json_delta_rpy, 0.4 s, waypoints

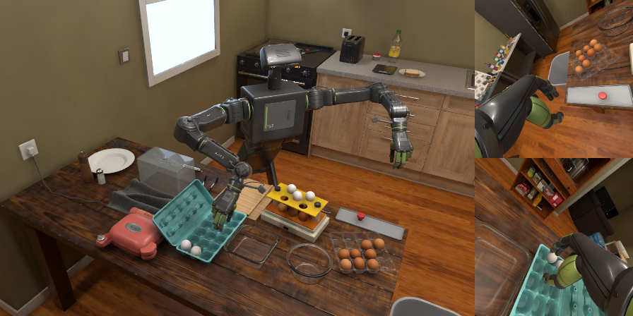R 498 -418 922, -7 -15 -99, 61 -79 7, 49, tips 15 15 124, 23 79 125, 6 80 125, -10 40 66, -21 39 59. L 522 351 1053, 0 0 -100, -95 30 0, 34, tips 15 -22 124, 24 -71 125, 6 -71 125, -10 -40 66, -21 -39 60. Base. Camera 1577 -769 1910, -80 30 -52, 35 94 1

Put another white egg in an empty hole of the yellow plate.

{"right": {"position": {"x": -0.9, "y": -62.1, "z": -31.9}, "rotation": {"roll": -2.7, "pitch": -1.4, "yaw": -25.1}, "grip": 0.52, "thumb": {"thumb_x": 0.1, "thumb_y": -0.3, "thumb_z": 0.0}, "index": {"index_x": 0.0, "index_y": 0.2, "index_z": 0.0}, "middle": {"middle_x": 0.0, "middle_y": 0.1, "middle_z": 0.0}, "ring": {"ring_x": 0.0, "ring_y": 0.1, "ring_z": 0.1}, "little": {"little_x": 0.2, "little_y": 0.0, "little_z": 0.0}}, "left": {"position": {"x": -0.2, "y": 0.1, "z": 0.0}, "thumb": {"thumb_x": -0.1, "thumb_y": 0.8, "thumb_z": -0.4}, "index": {"index_x": 0.0, "index_y": 0.2, "index_z": 0.0}, "middle": {"middle_x": -0.7, "middle_y": -0.5, "middle_z": 0.6}, "ring": {"ring_x": -0.1, "ring_y": 0.1, "ring_z": -0.9}, "little": {"little_x": -0.5, "little_y": 0.0, "little_z": -0.7}}, "base": {"forward": 0.1, "left": 0.0, "turn_left": 0.0}}
